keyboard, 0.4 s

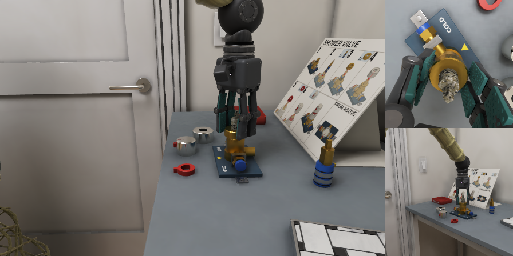R 94 190 551, 0 100 0, -62 0 79, 49. Base. Camera 278, 0 33 94, 100 1 0

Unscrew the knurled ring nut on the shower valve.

> q47 x10
